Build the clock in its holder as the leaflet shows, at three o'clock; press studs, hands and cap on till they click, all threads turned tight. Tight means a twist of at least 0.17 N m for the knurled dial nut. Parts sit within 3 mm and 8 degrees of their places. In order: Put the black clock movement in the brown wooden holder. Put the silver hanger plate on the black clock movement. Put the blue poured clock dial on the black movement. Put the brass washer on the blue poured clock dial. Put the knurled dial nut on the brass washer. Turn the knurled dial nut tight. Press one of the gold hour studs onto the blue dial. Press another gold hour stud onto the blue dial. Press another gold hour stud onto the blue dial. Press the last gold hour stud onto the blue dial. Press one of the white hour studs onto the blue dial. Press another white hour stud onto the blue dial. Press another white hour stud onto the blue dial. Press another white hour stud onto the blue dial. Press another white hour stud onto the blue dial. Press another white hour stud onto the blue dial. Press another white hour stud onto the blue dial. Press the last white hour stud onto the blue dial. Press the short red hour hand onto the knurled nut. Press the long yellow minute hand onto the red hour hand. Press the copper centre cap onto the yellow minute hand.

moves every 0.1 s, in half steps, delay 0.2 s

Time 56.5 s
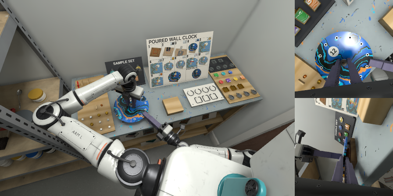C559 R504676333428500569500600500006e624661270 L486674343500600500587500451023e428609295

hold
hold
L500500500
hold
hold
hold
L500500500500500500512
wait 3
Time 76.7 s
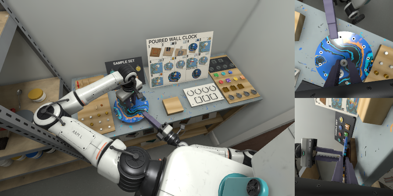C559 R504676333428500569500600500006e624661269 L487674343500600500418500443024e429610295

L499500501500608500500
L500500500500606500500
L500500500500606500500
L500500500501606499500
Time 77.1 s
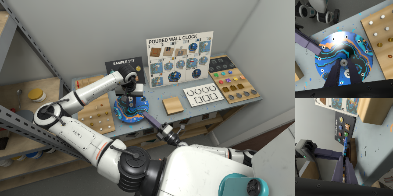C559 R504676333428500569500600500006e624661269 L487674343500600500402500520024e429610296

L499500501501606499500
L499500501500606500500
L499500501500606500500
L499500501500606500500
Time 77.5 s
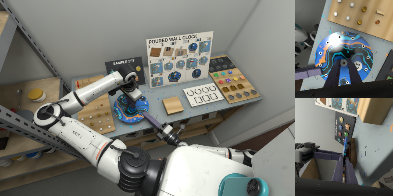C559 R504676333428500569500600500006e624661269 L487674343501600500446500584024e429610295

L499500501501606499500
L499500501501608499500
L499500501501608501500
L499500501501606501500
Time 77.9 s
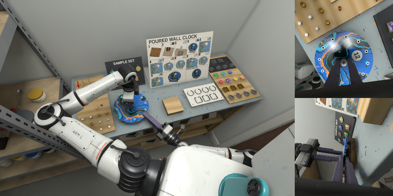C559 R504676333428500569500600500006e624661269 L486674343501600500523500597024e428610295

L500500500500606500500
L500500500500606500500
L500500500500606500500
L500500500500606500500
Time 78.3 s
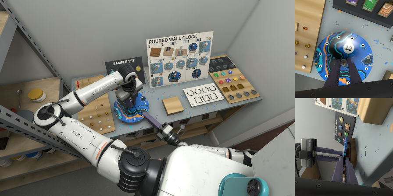C559 R504676333428500569500600500006e624661269 L486674343500600500586500551024e429611295

L500500500500606500500
L500500500500604500500
L500500500500588500500
L500500500500566500500
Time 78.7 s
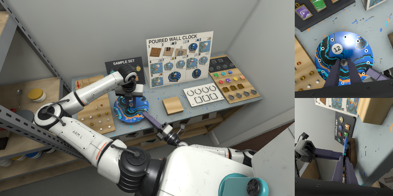C559 R504676333428500569500600500006e624661269 L486674343500600500597500475024e429611295

L500500500500536500500
hold
hold
L500500500500500500511
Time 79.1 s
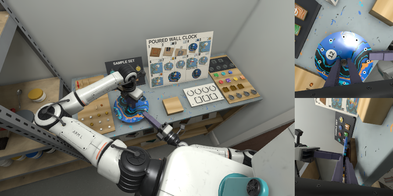C559 R504676333428500569500600500006e624661269 L486674343500600500579500439024e429611295

hold
hold
hold
hold
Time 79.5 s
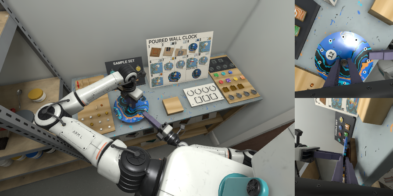C559 R504676333428500569500600500006e624661269 L486674343500600500579500439035e429611295

L500500500500482500500
L500500500500454500500
L500500500500426500500
L500500500500404500500
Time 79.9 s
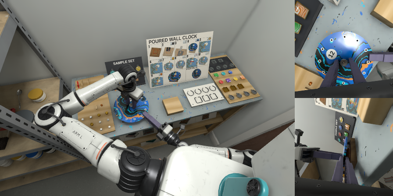C559 R504676333428500569500600500006e624661269 L486674343500600500588500452035e429611295

L500500500500392500500
L500500500500388500500
L500500500500388500500
L500500500499388499500
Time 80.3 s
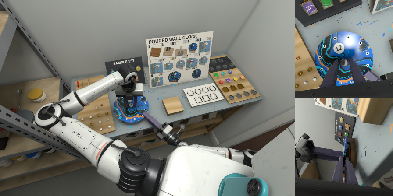C559 R504676333428500569500600500006e624661269 L486674344500600500596500527035e429611295

L500500500500388500500
L500500500500388500500
L500500500500388500500
L500500500500388500500
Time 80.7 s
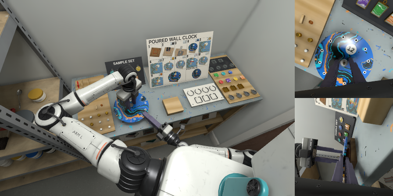C559 R504676333428500569500600500006e624661269 L486674343500600500544500590035e429611296

L500500500500388500500
L500500500500388500500
L500500500500388500500
L500500500500388500500
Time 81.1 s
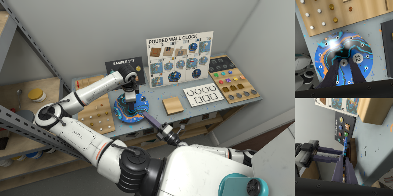C559 R504676333428500569500600500006e624661269 L486674343500600500462500592035e429611295

L501500501500388500500
L500500500500388500500
L500500500500388500500
L500500500500388500500
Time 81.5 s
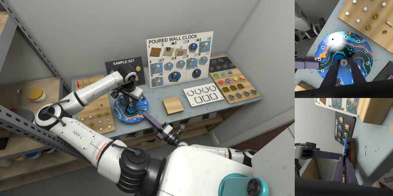C559 R504676333428500569500600500006e624661269 L486674344500600500406501533035e429612295

L500500500500388500500
L500500500500388500500
L500500500499398501500
L500500500499418501492
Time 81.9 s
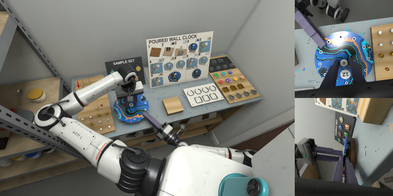C559 R504676333428500569500600500006e624661269 L486674343501600500413501451035e428611295

L500500500500448500500
L500500500500478500500
hold
L500500500500500500500
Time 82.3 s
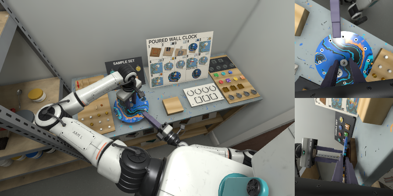C559 R504676333428500569500600500006e624661269 L486674343500600500440500420033e429612295

L500500500500500500492
hold
hold
hold
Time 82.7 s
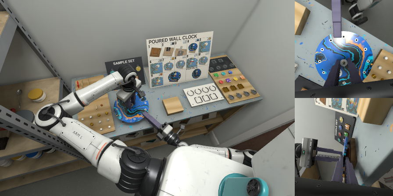C559 R504676333428500569500600500006e624661269 L486674343500600500440500420024e429612295

L500500500500518500492
L500500500500544500500
L500500500500572500500
L500500500500594500500e497494500
L499500501500604500500
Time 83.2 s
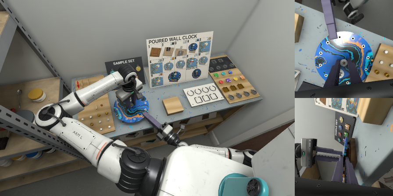C559 R504676333428500569500600500006e624661269 L487674343500600500419500442024e429612295

L499500501500608500500
L500500500501610499500
L500500500501610499500
L500500500500610500500
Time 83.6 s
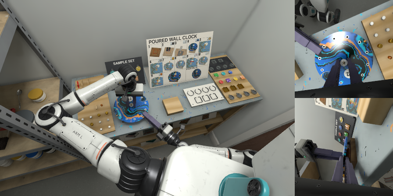C559 R504676333428500569500600500006e624661269 L486674343500600500402500518024e429611295

L500500500500610500500
L499500501500608500500
L499500501500608500500
L499500501500610500500
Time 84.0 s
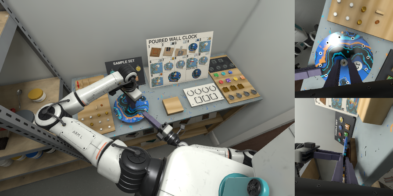C559 R504676333428500569500600500006e624661269 L487674343500600500446500584024e429611295

L499500501500610500500
L499500501500610500500
L499500501500610500500
L499500501500610500500
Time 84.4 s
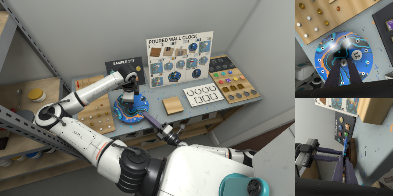C559 R504676333428500569500600500006e624661269 L487674343500600500525500597024e429612295

L500500500500610500500
L500500500500610500500
L501500499500612500500
L500500500500612500500
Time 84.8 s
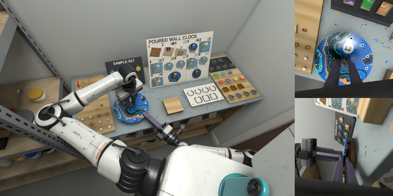C559 R504676333428500569500600500006e624661269 L486674344500600500588500548024e429612295

L499500499500610500500
L499500499500598500500
L499500499500582500500
L499500501500554500500
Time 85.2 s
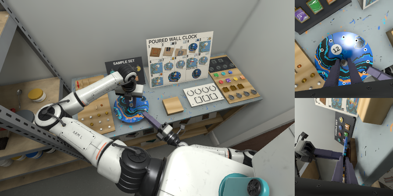C559 R504676333428500569500600500006e624661269 L487674343501600500596499471024e428611295

L499500501500524500500
hold
hold
L499500501501502501512
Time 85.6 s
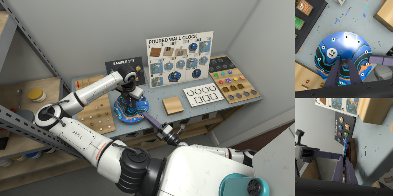C559 R504676333428500569500600500006e624661269 L487674343501600500586499449024e428612295

hold
hold
L500500500
L500498500
L500486500
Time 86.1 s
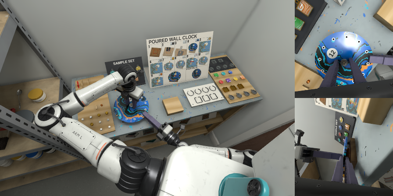C559 R504676333428500569500600500006e624661269 L486674344500600500586500449036e428612295

L499470499500494500491
L489450497500470500500
L477444494499442501500
L463466491500416500500
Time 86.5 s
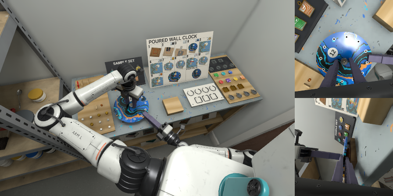C559 R504676333428500569500600500006e624661269 L486670343500600500588500453036e428610295

L456494490500398500500
L453508487499390499500
L453512487499388499500
L452512488500386500500
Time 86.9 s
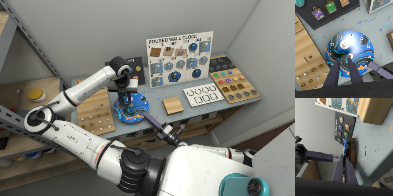C559 R504676333428500569500600500006e624661269 L478664341500600500599500517027e425604287

L453514490500388500500
L453512490500388500500e493472462
L452512488500388500500e495476463
L452512488501388501500
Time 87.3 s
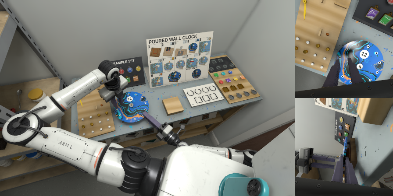C559 R504676333428500569500600500006e624661269 L467667339500600500552500585027e422596278

L453512490501388501500
L455514488500392500500
L459516490500400500500
L468520493500424500500
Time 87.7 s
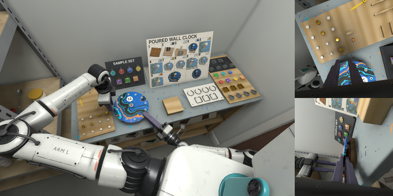C559 R504676333428500569500600500006e624660269 L457669337499600500471499596027e422590270

L479522496501452501500
L492514497501478501500
L499504499500494500500
hold
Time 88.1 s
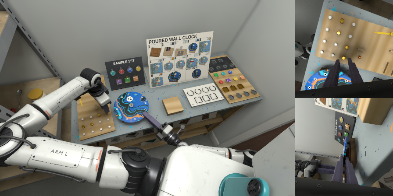C559 R504676333428500569500600500006e624660269 L451674335499600500429499570027e422588268

hold
L501522501
L501540501
L501542501
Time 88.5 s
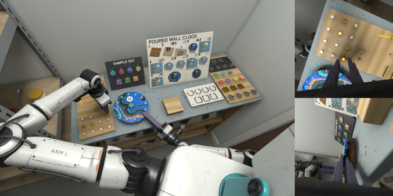C559 R504676333428500569500600500006e624660269 L451674335499600500428499569027e422588269

L500534500501500499473
L501520499
L500506500
hold
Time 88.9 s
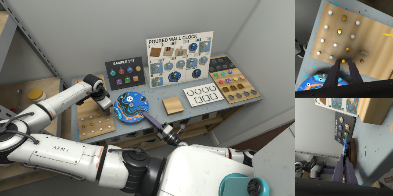C559 R504676333428500569500600500006e624660269 L451683335500600500428500569027e422589271

hold
hold
L500498500
L500492500
L500484500
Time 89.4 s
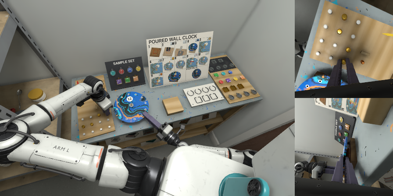C559 R504676333428500569500600500006e624660269 L451683335500600501428500569015e422589271

L500476500
L503468503
L520448517e499516510
L539434537
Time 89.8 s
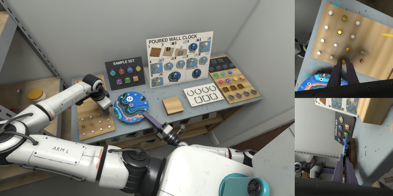C559 R504676333428500569500600500006e624660269 L451679335500600501428499569015e422588269

L565450565
L587478585
L597498595
L591506590
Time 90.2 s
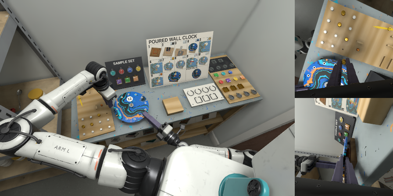C559 R504676333428500569500600500006e624661269 L462667346500600501428500570015e424601285

L569514567
L545520543501500501500e541534553
L523514520e518512521
L507504507
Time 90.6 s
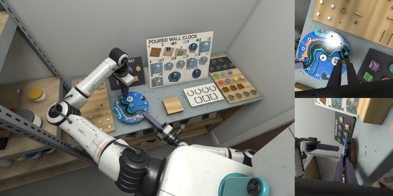C559 R504676333428500569500600500006e624661269 L479669362500600500428500569015e436619305

hold
hold
Re503508509 L501508501e501516501
L501516501
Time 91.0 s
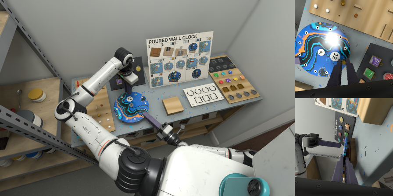C559 R504676333428500569500600500006e624660269 L481670363500600500428500569015e436619305

L500518500
L500512500
L500508500
L500504500
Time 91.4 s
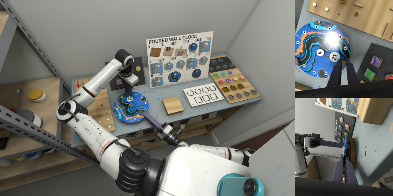C559 R504676333428500569500600500006e625661270 L481673364500600500428500569015e436622305

hold
hold
L500506500
L500512500
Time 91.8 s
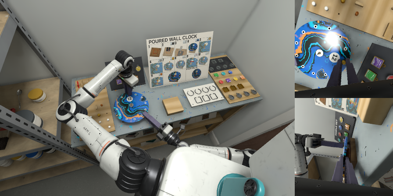C559 R504676333428500569500600500006e625661270 L481674364500600500428500569015e436622305

L500514500
L500520500
hold
hold
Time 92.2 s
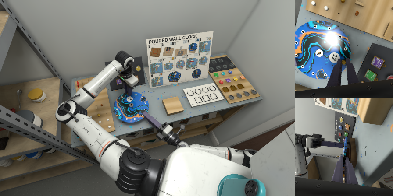C559 R504676333428500569500600500006e624661270 L481674364500600501428499569015e436622305

L500508500
L500500500499502499512
L500498500
L500498500500500500500
hold
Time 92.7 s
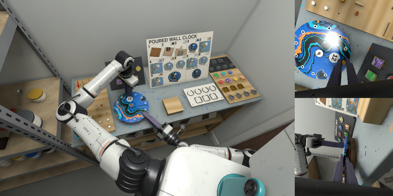C559 R504676333428500569500600500006e625662270 L481674364500600500428500570015e436622305

hold
hold
L500498500
L500488500
L496478496
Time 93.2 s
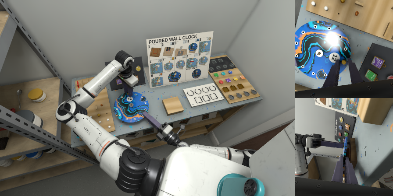C559 R504676333428500569500600500006e625661270 L481674363500600500428500570027e436622305

L473476479
L444482457
L423494439
L413504429
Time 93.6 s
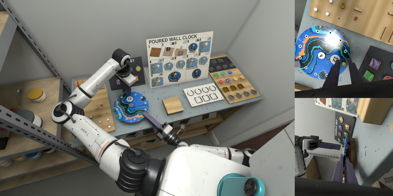C559 R504676333428500569500600500006e625661270 L475670359500600500428500570027e431617299

L408510425
L407510426
L411510430500498500500e493418405
L420512436e500444418
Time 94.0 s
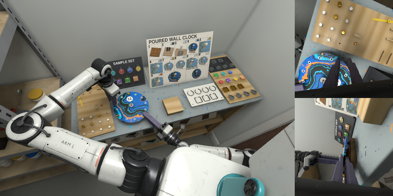C559 R504676333428500569500600500006e625661270 L455671343500600500428500570027e422594276

L439512450
L459510467
L479506484
hold
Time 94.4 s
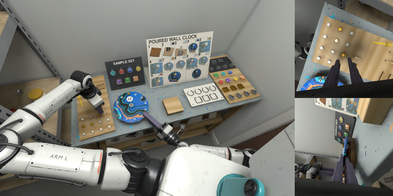C559 R504676333428500569500600500006e625661270 L442674332500600501428499569027e423585262

hold
hold
L500520500
L500540500
L500544500
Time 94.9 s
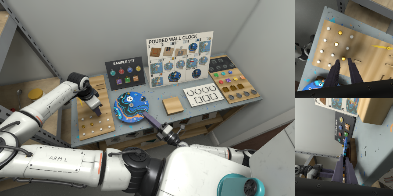C559 R504676333428500569500600500006e625661270 L441674332500600501428499569027e423585262

L500534500500500500473
L500518500
hold
L500500500
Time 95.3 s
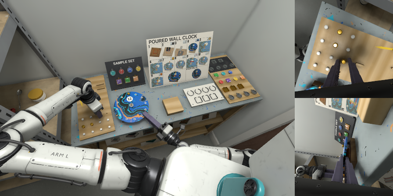C559 R504676333428500569500600500006e625661270 L441683332500600500428500569027e423586265

hold
hold
L500498500
L500492500
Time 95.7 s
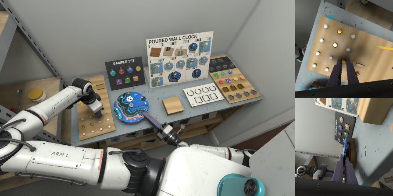C559 R504676333428500569500600500006e625661270 L441683332500600500428500569015e423586265

L500484500
L500478500
L506470503
L530458507
